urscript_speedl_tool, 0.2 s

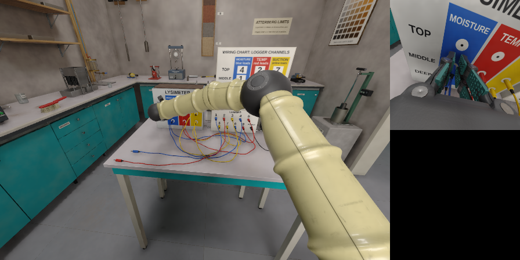R -151 326 872, 12 31 94, 99 -1 -12, 12. Base. Camera 1319, 0 47 88, 100 0 0

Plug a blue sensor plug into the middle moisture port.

speedl(in_tool([0.000, 0.000, 0.000, 0.00, -0.02, 0.00]), a=5)
rq_move(255)
set_base([0.000, 0.000, 0.00])
